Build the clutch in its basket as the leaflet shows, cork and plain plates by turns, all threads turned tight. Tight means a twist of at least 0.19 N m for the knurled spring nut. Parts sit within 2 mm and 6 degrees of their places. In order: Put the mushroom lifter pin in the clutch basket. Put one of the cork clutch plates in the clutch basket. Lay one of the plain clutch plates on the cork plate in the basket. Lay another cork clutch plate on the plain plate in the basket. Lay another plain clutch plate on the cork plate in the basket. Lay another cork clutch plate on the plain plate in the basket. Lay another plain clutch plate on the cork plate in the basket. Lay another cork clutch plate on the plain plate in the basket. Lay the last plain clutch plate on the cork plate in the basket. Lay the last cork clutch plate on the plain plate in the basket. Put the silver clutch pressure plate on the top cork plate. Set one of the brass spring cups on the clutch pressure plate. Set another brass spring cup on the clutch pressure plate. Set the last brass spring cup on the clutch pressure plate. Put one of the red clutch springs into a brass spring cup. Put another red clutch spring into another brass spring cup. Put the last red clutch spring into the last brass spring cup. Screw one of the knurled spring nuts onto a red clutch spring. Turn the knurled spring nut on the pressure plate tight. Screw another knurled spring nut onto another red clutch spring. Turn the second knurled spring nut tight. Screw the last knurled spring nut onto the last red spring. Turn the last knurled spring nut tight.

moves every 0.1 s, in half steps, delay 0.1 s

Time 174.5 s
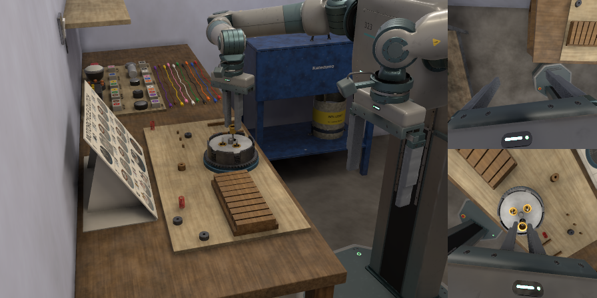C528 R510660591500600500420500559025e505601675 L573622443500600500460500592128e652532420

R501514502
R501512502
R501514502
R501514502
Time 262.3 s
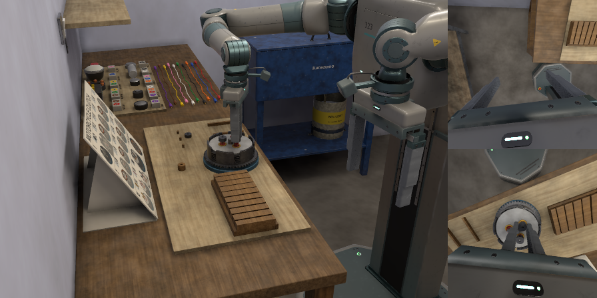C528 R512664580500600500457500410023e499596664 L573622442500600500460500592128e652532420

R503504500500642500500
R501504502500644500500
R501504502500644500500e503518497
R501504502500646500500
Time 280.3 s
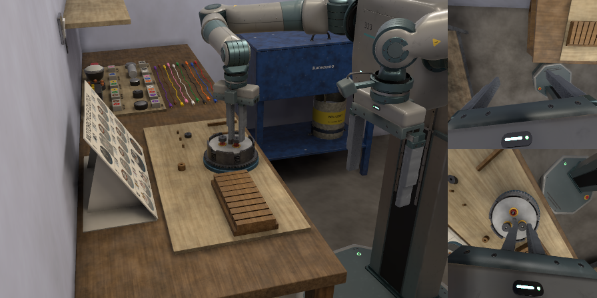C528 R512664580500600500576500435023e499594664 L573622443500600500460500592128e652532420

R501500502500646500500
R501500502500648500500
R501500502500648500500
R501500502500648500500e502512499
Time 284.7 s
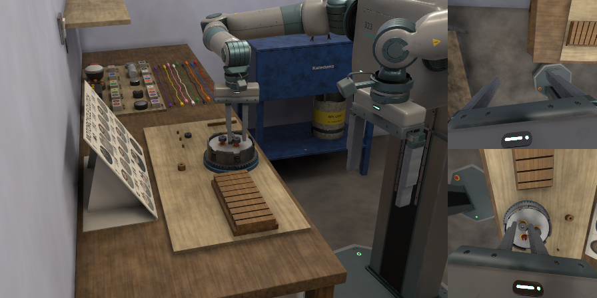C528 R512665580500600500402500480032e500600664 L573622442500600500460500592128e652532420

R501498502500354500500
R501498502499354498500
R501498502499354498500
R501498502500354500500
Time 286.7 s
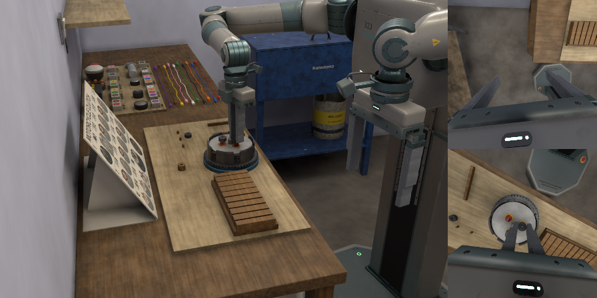C528 R512665580500600500534500406023e499594664 L573622443500600500460500592128e652532420

R501498502500648500500
R501498502500648500500
R501498502500648500500e502512499
R501498502500646500500
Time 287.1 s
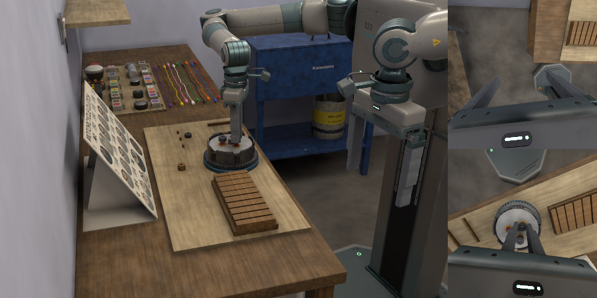C528 R512665580500600500453500411023e499597664 L573622442500600500460500592128e652532420

R501498502500646500500
R503500503500646500500
R503500503500646500500
R503500503500648500500e503514497
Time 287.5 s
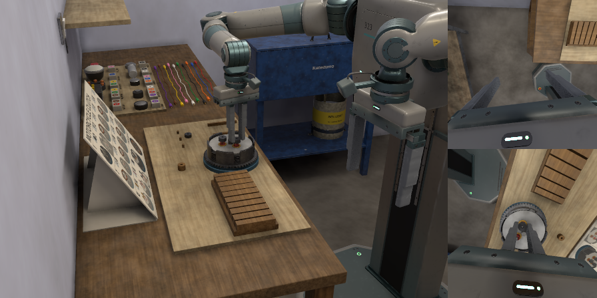C528 R512665580500600500403500474023e500600664 L573622442500600500460500592128e652532420

R503500503500648500500
R503500503500648500500
R504500502500646500500
R504500502500646500500e502514496
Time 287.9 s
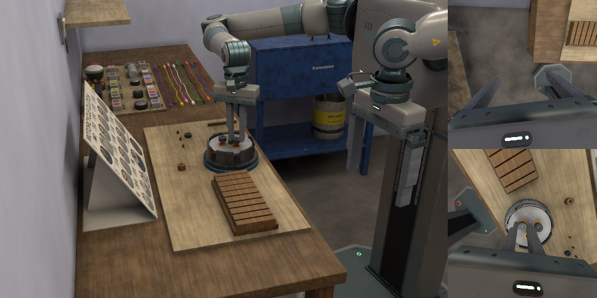C528 R512665580500600500416500554023e500602664 L573622442500600500460500592128e652532420

R504500502500646500500
R504500502500646500500
R504500502500646500500
R504500502500646500500
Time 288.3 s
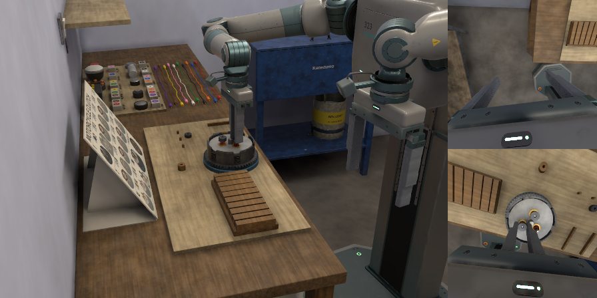C528 R512665580499600500482500598023e501605664 L573622442500600500460500592128e652532420

R504500502499648498500e503516497
R501500502499642498500
R501498502500462500500
R500498503
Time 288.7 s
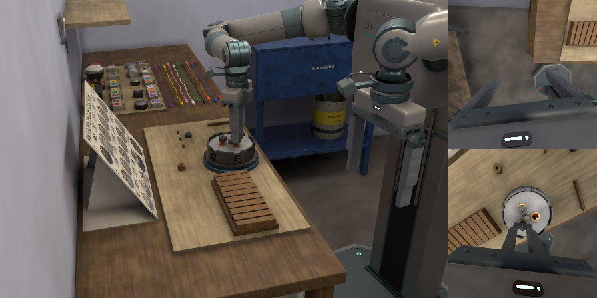C528 R512665580500600500551500586023e501607664 L573622442500600500460500592128e652532420

hold
hold
hold
R501498502500532500500
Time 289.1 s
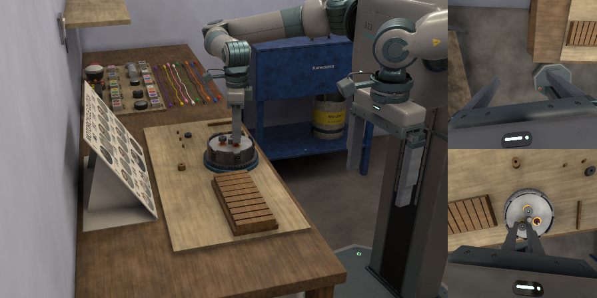C528 R512665580500600500507500600023e501606664 L573622442500600500460500592128e652532420

R501498502500576500500
R501498502500610500500
R501498502500616500500
R501498502500586500500
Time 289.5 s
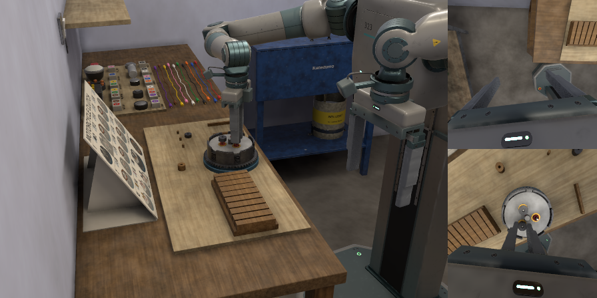C528 R512665580500600500552500585023e501608664 L573622442500600500460500592128e652532420

R501498502500550500500
hold
hold
hold
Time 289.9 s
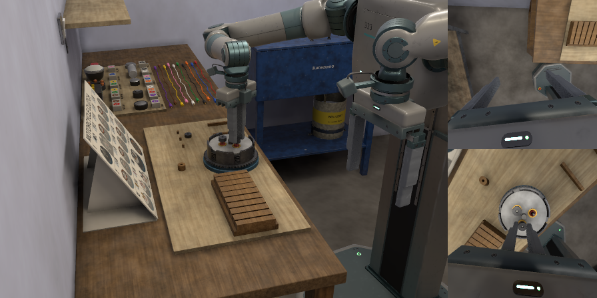C528 R512665580500600500568500573023e502609663 L573622442500600500460500592128e652532420

hold
R501500502500502500510
R501500502500502500509
hold
hold
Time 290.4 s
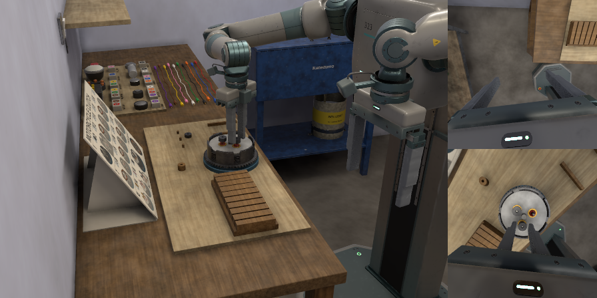C528 R512665580500600500569500572032e502609663 L573622442500600500460500592128e652532420

R503492503
R501478504500498500500
R491470515498490501500
R477472532498478501500
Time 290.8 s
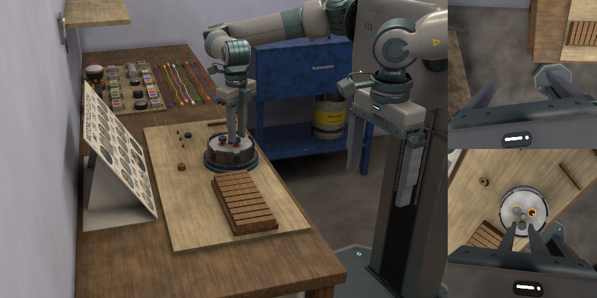C528 R512663581500600500568500573032e502608664 L573622442500600500460500592128e652532420

R462482552500466500500
R452490565500458500500
R444496571500452500511
R443498572500450500500e531470570
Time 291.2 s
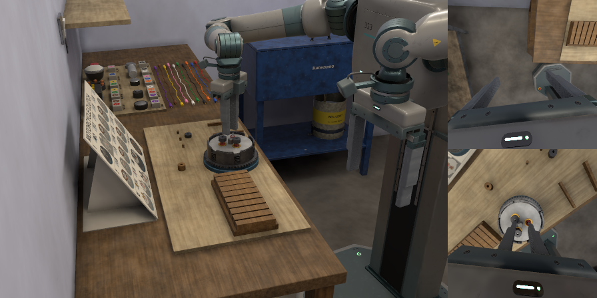C528 R505660590500600500551500586043e505604674 L573622443500600500460500592128e652532420

R441498574500450500500
R444498574501450502500
R443498575501450502500
R444498574501448502500
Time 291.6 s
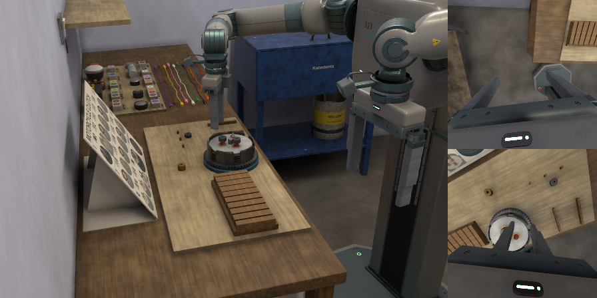C528 R495660601500600500525500597043e511599685 L573622443500600500460500592128e652532420

R441498574500448500500
R441498574500448500500
R441498574498450501500
R444500574500450503500
